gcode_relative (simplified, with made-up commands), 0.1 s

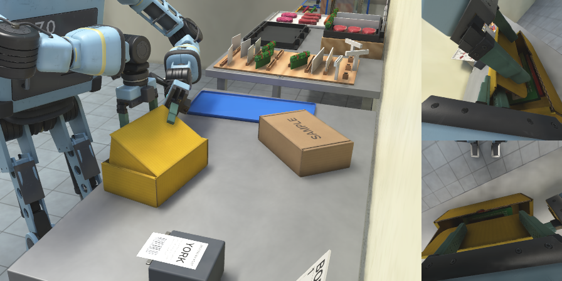R 368 55 123, 8 2 -100, -23 97 0, 110. L 410 120 129, 61 -75 -25, -46 -8 -88, 8. Base. Camera 1293 -691 659, -60 67 -44, 73 68 2

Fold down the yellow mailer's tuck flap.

T1 G91 G1 X-0.6 Y-0.2 Z-5.7 A0.6 B-2.1 C0.0 S109.8
T2 G91 G1 X-1.6 Y-0.6 Z-4.0 A0.6 B-2.3 C0.1 S1.3
